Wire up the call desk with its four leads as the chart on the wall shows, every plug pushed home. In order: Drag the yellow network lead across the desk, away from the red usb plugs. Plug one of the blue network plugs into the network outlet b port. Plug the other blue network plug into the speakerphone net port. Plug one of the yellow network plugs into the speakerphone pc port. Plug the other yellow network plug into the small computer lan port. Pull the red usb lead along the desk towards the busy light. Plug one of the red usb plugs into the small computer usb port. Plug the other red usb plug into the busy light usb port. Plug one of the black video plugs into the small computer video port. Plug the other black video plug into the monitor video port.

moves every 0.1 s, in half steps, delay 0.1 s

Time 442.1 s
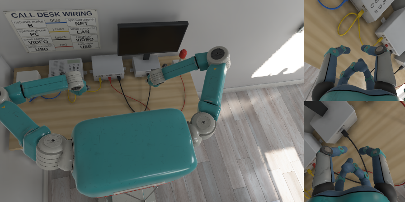C563 R543761408502591542520540411000t500470621i523500623m500483579r486500623e605676388 L444756383494595530481469593000t500530623i522500623m500517579r478500623e382701335

R505480487490498511500
hold
hold
hold
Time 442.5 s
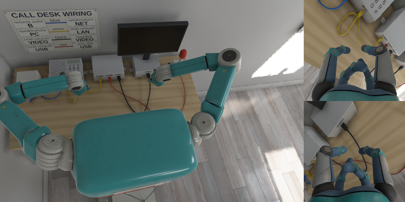C563 R544757404493594534518535408000t500470621i523500623m500483579r486500623e612673385 L444756383494595530481469593000t500530623i522500623m500517579r478500623e382701335

hold
hold
hold
R502500499
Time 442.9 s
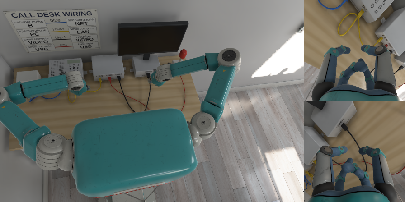C563 R544757405493594534518535408000t500470621i523500623m500483579r486500623e612673385 L444756383494595530481469593000t500530623i522500623m500517579r478500623e382701335

hold
R501498497
hold
hold
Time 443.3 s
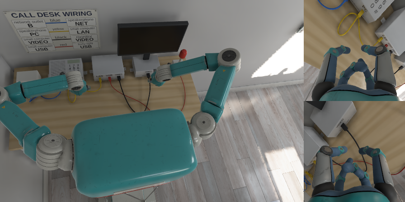C563 R544757405493594534518535408000t500470621i523500623m500483579r486500623e612674385 L444756383494595530481469593000t500530623i522500623m500517579r478500623e382701335

E508500
E532500
E565500
E596500
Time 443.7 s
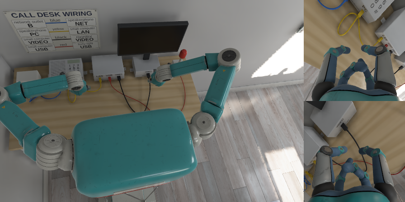C563 R544757404493594534518535408000t500470621i523500623m500483579r486500623e612673385 L444756383494595530481469593000t500530623i522500623m500517579r478500623e382701335

E616500
E619500
E604500
E572500
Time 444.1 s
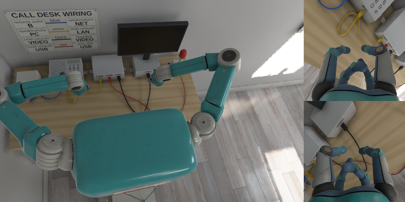C563 R544757404493594534518535408000t500470621i523500623m500483579r486500623e612673385 L444756383494595530481469593000t500530623i522500623m500517579r478500623e382701335

hold
hold
hold
hold
